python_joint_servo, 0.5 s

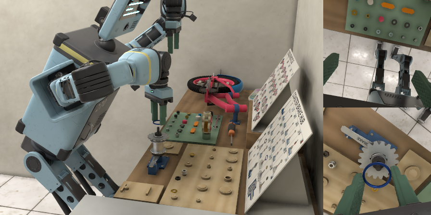R joints 146 50 -99 126 -70 89 28, 394 -196 171, 1 -1 -100, -74 68 -1, 41. L joints 158 47 -80 113 -49 112 -104, 354 213 354, 0 0 -100, 0 -100 0, 110. Torso joints 362. Base. Camera 715 -1389 627, -24 92 -32, 97 25 -1
right.servo_j([2.549, 0.865, -1.722, 2.207, -1.228, 1.561, 0.489])
right.gripper.move(0.041)
left.servo_j([2.752, 0.825, -1.390, 1.965, -0.860, 1.959, -1.810])
left.gripper.move(0.110)
torso.move(0.362)
base.move(0.000, 0.000, 0.000)

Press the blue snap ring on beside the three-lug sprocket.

right.servo_j([2.465, 0.873, -1.761, 2.250, -1.331, 1.497, 0.518])
right.gripper.move(0.031)
